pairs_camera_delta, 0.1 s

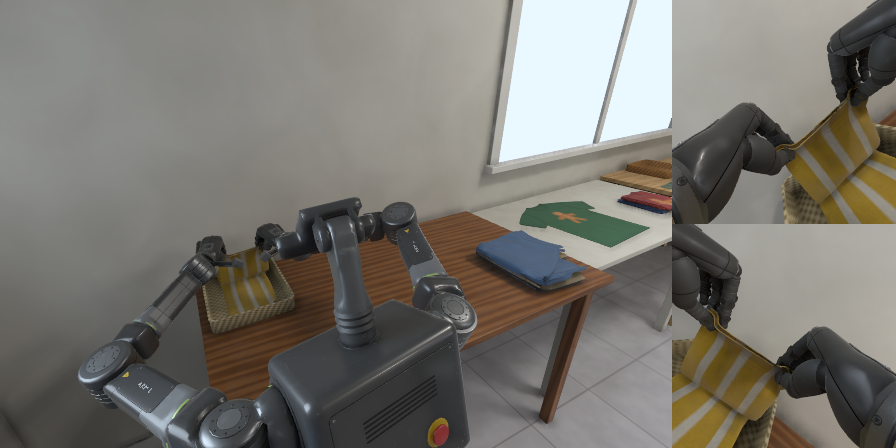R -260 75 1179, -44 47 77, -53 -83 20, 0, tips 15 41 123, 22 51 126, 3 48 125, -13 47 121, -28 49 110. L -376 102 1131, -5 38 92, 12 92 -37, 0, tips 16 -38 124, 21 -51 126, 5 -47 124, -13 -47 122, -27 -49 110. Base. Camera 701, -5 -91 -41

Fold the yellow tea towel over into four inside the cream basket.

R: position x=+7 y=+18 z=-5 rotation rx=-0.9 ry=+0.4 rz=-0.7 grip=+1 thumb thumb_x=+6 thumb_y=+39 thumb_z=-24 index index_x=-3 index_y=-24 index_z=-13 middle middle_x=+2 middle_y=-13 middle_z=-8 ring ring_x=+0 ring_y=+0 ring_z=+0 little little_x=+0 little_y=+0 little_z=+0 | L: position x=+6 y=+18 z=-6 rotation rx=-1.1 ry=+0.0 rz=+0.2 grip=+1 thumb thumb_x=+5 thumb_y=-42 thumb_z=-25 index index_x=-3 index_y=+27 index_z=-14 middle middle_x=+0 middle_y=+10 middle_z=-6 ring ring_x=+0 ring_y=+0 ring_z=+0 little little_x=+0 little_y=+0 little_z=+0 | base forward=+0 left=+0 turn_left=+0.0
